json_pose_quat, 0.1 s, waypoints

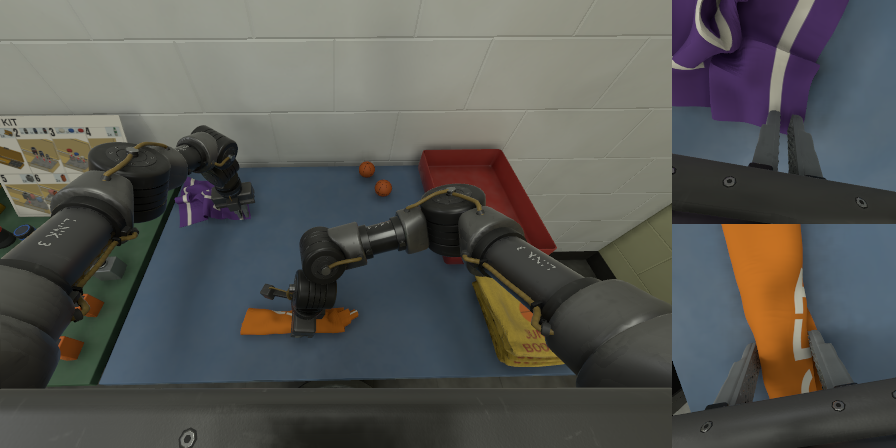R 322 95 817, -1 26 -96, 100 2 0, 49. L 663 297 814, 7 0 -100, 20 -98 1, 10. Base. Head 0 54. Camera 123 0 1510, 58 0 -81, 0 -100 0
{"right": {"position": [0.322, 0.095, 0.817], "rotation": [0.095, -0.693, -0.709, -0.092], "gripper": 0.049}, "left": {"position": [0.663, 0.297, 0.814], "rotation": [0.002, 0.994, 0.101, 0.035], "gripper": 0.010}, "base": [0.000, 0.000, 0.000], "head": [-0.001, 0.949]}

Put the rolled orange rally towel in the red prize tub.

{"right": {"position": [0.323, 0.096, 0.817], "rotation": [0.093, -0.693, -0.709, -0.089]}, "left": {"position": [0.663, 0.297, 0.813], "gripper": 0.011}, "head": [-0.002, 0.949]}
